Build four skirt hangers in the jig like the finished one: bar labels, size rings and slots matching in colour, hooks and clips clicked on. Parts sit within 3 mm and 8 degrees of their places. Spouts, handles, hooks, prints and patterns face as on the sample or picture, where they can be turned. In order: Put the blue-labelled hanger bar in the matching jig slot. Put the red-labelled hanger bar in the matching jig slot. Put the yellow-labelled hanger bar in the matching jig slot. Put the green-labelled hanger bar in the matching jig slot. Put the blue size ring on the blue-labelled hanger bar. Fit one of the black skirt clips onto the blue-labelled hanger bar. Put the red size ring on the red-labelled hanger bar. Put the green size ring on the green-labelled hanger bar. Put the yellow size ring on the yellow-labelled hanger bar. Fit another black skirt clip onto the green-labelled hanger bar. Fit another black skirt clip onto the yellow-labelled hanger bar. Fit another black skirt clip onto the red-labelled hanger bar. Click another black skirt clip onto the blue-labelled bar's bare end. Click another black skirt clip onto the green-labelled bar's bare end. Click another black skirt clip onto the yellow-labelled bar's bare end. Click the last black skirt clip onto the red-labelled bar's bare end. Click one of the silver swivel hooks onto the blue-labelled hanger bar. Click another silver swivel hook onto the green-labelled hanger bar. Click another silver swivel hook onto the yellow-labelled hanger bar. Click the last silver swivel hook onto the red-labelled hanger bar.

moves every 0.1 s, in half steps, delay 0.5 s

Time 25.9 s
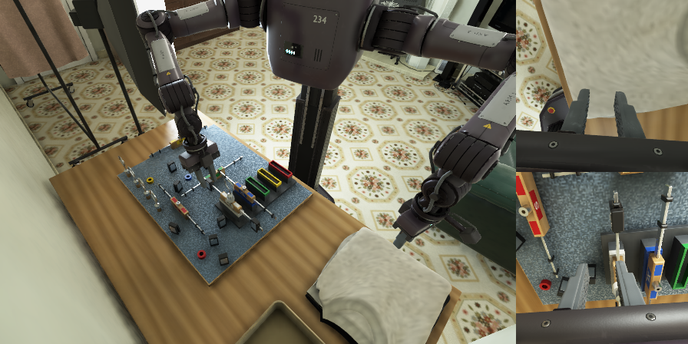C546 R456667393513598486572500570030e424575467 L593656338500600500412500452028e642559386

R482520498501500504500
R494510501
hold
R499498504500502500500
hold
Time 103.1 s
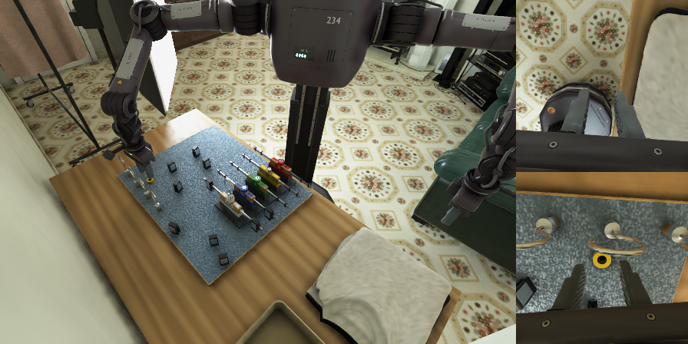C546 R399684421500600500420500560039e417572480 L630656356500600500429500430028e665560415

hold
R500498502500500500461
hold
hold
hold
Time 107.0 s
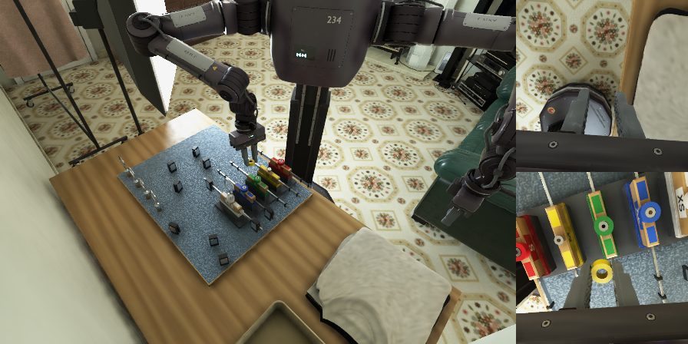C546 R497665418510598485418500442023e422572453 L631656356500600500429500430028e665559415

hold
hold
hold
hold
hold
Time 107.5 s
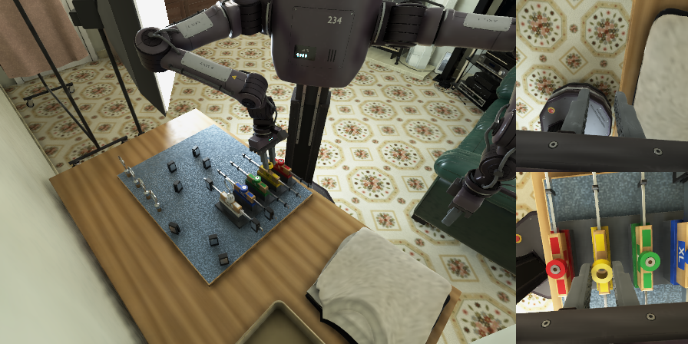C546 R511668417514598485429500430023e430576438 L631656356500600500429500430028e665559415

hold
hold
R498500502
hold
hold
R499506504
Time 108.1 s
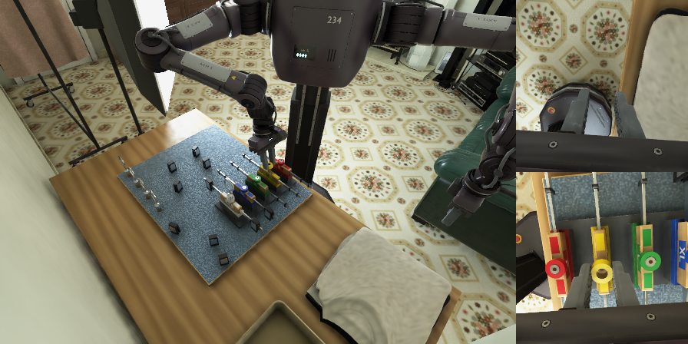C546 R510668417515598485429500430023e430577439 L631656356500600500429500430028e665559415

R499512506
R497510504
R498508502
R502506500
R504502499
R502502498
R500504500
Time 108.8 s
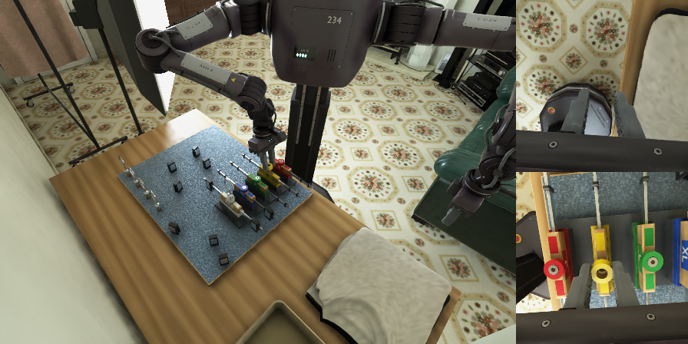C546 R510670418515598485429500430023e430578439 L631656356500600500429500430028e665559415

R500504502509500508500
R500504502517500516500e545494440
R500504502519500518500
R497506504517500518500
R497506504510500510500
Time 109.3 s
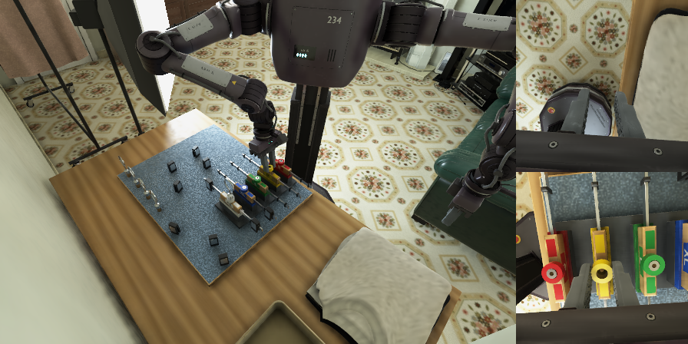C546 R511671417515598485429500430023e431579438 L631656356500600500429500430028e665559415

R497506504
hold
hold
R500500502
hold
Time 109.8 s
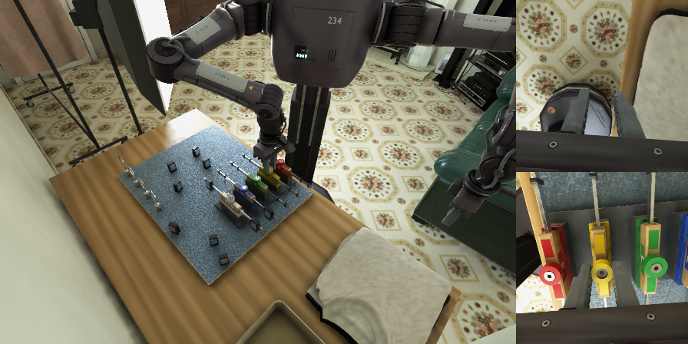C546 R511673417501600499429500430023e441578427 L631656355500600500429500430028e665559415

R500500502500500500512
hold
hold
hold
hold
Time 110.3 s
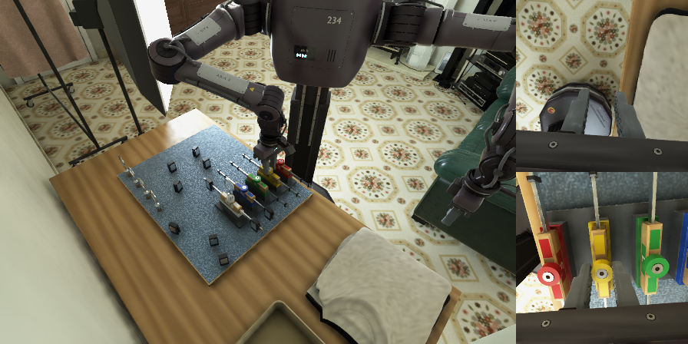C546 R511674417501600499429500430023e442579426 L631656356500600500429500430028e665559415

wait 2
R497488504e503486496
R493478503500500500493e499472496
R476470497500498500500
R453466492500494500500
R425472486500490500500
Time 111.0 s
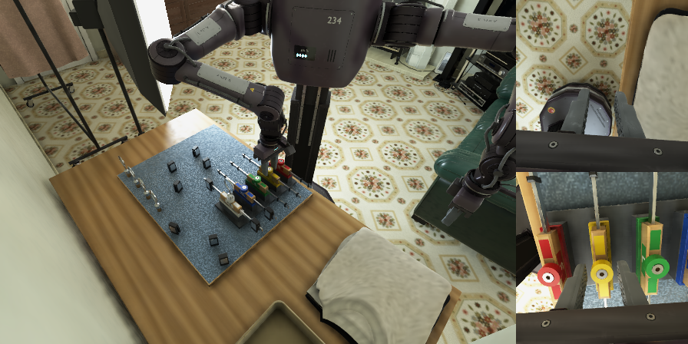C546 R511674417501600500429500430035e442579426 L631656356500600500429500430028e665559415

R408484479500488500500
R404496472500488500500
R403500467500488500500
R406504462500488500500
R411506459500488502500
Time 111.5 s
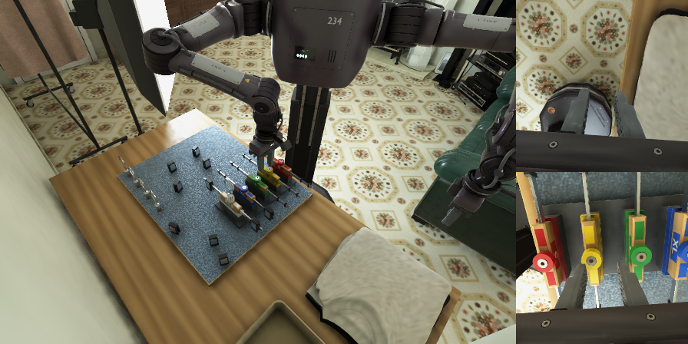C546 R503667415501600499431500427028e434571433 L631656356500600500429500430028e665560415

R412508453500486502500e492490519
R415510449500486500500e497490505
R418512444500488500500
R421514440500488502500
R424516435498486502500
